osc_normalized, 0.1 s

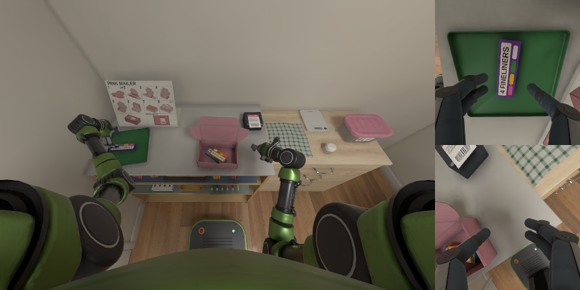R 486 -230 986, 41 -2 -91, -53 -82 -22, 58, tips 0 -38 145, 12 37 146, -12 37 147. L 596 609 948, 0 0 -100, 100 7 0, 65, tips 0 42 145, 12 -40 146, -12 -40 147. Base. Head 0 57. Camera 103 2 1670, 54 0 -84, 0 -100 0

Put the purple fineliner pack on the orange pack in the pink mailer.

[0.000, 0.000, 0.000, 0.000, 0.000, 0.000, 0.08, 0.000, 0.000, 0.000, 0.000, 0.000, 0.000, 0.000, 0.000, 0.000, -0.006, 0.001, -0.056, 0.000, 0.000, 0.000, -0.04, 0.000, 0.000, 0.000, 0.000, 0.000, 0.000, 0.000, 0.000, 0.000, 0.000, 0.000, 0.000, 0.000, 0.000]
